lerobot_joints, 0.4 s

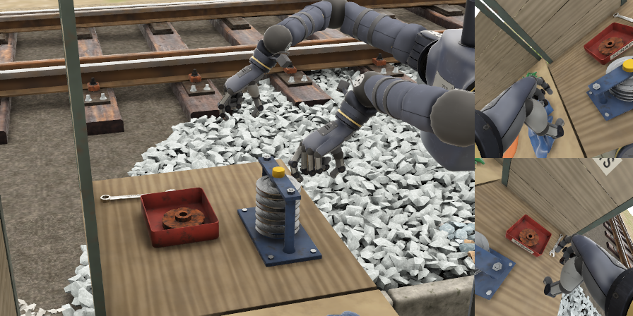R joints 106 52 -102 108 72 -62 51, 573 -190 252, 0 0 -100, 98 21 0, 40, tips 15 9 115, 15 85 117, 6 43 74, -10 40 66, -22 40 59. L joints 121 52 -111 137 68 -82 98, 436 180 255, 0 0 -100, -98 -19 0, 39, tips 15 -10 115, 15 -84 117, 6 -43 74, -10 -40 66, -21 -39 59. Torso joints 718. Base. Camera 694 1506 929, -6 -90 -42, -100 7 -1
{"right_j1.pos": 106.0, "right_j2.pos": 51.7, "right_j3.pos": -101.7, "right_j4.pos": 108.5, "right_j5.pos": 71.9, "right_j6.pos": -61.9, "right_j7.pos": 50.8, "right_grip.pos": 42, "right_thumb_x.pos": 14.8, "right_thumb_y.pos": 9.1, "right_thumb_z.pos": 115.3, "right_index_x.pos": 15.0, "right_index_y.pos": 84.8, "right_index_z.pos": 117.0, "right_middle_x.pos": 6.3, "right_middle_y.pos": 43.3, "right_middle_z.pos": 74.0, "right_ring_x.pos": -9.8, "right_ring_y.pos": 40.4, "right_ring_z.pos": 65.7, "right_little_x.pos": -21.6, "right_little_y.pos": 39.5, "right_little_z.pos": 59.3, "left_j1.pos": 120.7, "left_j2.pos": 51.8, "left_j3.pos": -111.3, "left_j4.pos": 137.3, "left_j5.pos": 68.1, "left_j6.pos": -82.0, "left_j7.pos": 97.5, "left_grip.pos": 41, "left_thumb_x.pos": 15.2, "left_thumb_y.pos": -9.5, "left_thumb_z.pos": 115.5, "left_index_x.pos": 15.3, "left_index_y.pos": -84.4, "left_index_z.pos": 116.6, "left_middle_x.pos": 6.1, "left_middle_y.pos": -43.1, "left_middle_z.pos": 73.7, "left_ring_x.pos": -9.7, "left_ring_y.pos": -40.5, "left_ring_z.pos": 66.1, "left_little_x.pos": -21.1, "left_little_y.pos": -38.9, "left_little_z.pos": 59.4, "t1.pos": 718.4, "forward.pos": 0.0, "left.pos": 0.0, "turn_left.pos": 0.0}

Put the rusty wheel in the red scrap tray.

{"right_j1.pos": 105.8, "right_j2.pos": 51.6, "right_j3.pos": -101.7, "right_j4.pos": 108.3, "right_j5.pos": 71.8, "right_j6.pos": -61.7, "right_j7.pos": 50.8, "right_grip.pos": 42, "right_thumb_x.pos": 14.5, "right_thumb_y.pos": 8.9, "right_thumb_z.pos": 115.5, "right_index_x.pos": 14.9, "right_index_y.pos": 84.8, "right_index_z.pos": 116.9, "right_middle_x.pos": 6.3, "right_middle_y.pos": 43.3, "right_middle_z.pos": 74.1, "right_ring_x.pos": -9.8, "right_ring_y.pos": 40.4, "right_ring_z.pos": 65.8, "right_little_x.pos": -21.7, "right_little_y.pos": 39.7, "right_little_z.pos": 58.7, "left_j1.pos": 120.7, "left_j2.pos": 51.8, "left_j3.pos": -111.3, "left_j4.pos": 137.3, "left_j5.pos": 68.1, "left_j6.pos": -82.0, "left_j7.pos": 97.5, "left_grip.pos": 41, "left_thumb_x.pos": 15.7, "left_thumb_y.pos": -9.6, "left_thumb_z.pos": 115.6, "left_index_x.pos": 15.3, "left_index_y.pos": -84.6, "left_index_z.pos": 116.6, "left_middle_x.pos": 6.1, "left_middle_y.pos": -43.2, "left_middle_z.pos": 73.1, "left_ring_x.pos": -9.8, "left_ring_y.pos": -40.1, "left_ring_z.pos": 65.7, "left_little_x.pos": -21.0, "left_little_y.pos": -39.5, "left_little_z.pos": 58.8, "t1.pos": 718.4, "forward.pos": -0.1, "left.pos": 0.0, "turn_left.pos": 0.0}
